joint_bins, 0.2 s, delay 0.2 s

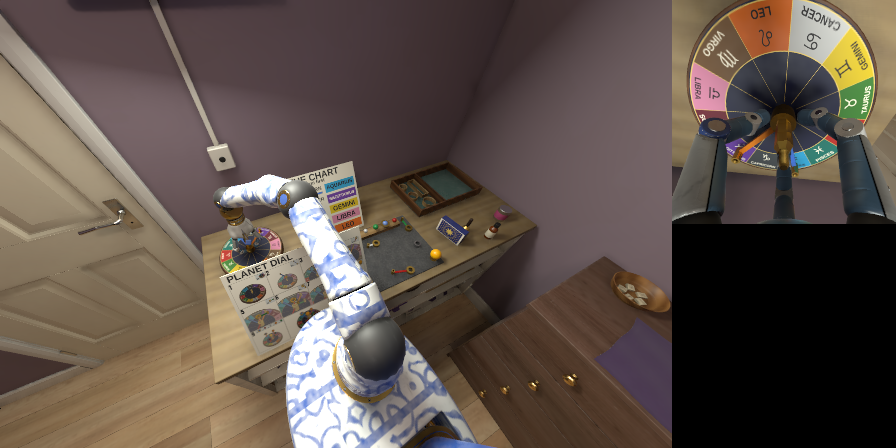R joints 5 69 41 63 -42 62 -29, 640 155 66, 0 1 -100, 42 91 1, 37, tips 0 -27 147, 23 13 146, -23 13 146. Torso joints 587. Base. Camera 8 112 808, 56 -33 -76, -50 -87 0

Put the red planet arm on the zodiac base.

138 114 131 139 133 132 124 68 128 128 128 128 128 128 128 128 128 128 128 128 128
